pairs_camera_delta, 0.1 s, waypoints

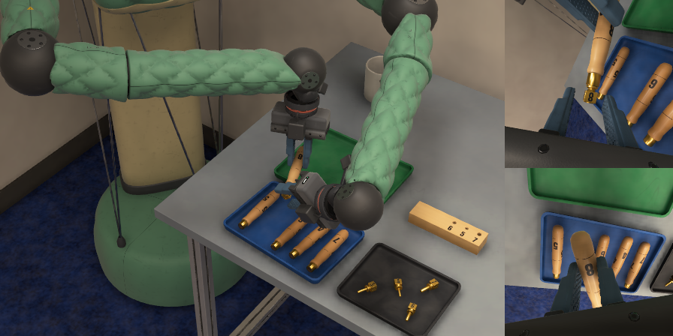R 95 -16 1698, -1 82 57, 96 17 -22, 20. L 70 56 1625, -56 -5 83, 58 69 44, 35. Camera 1279, -2 -74 -68

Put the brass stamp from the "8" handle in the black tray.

R: position x=-1 y=+0 z=-1 rotation rx=-0.1 ry=+0.2 rz=+0.1 grip=-20 | L: rotation rx=-0.3 ry=-0.2 rz=+0.3 grip=-31
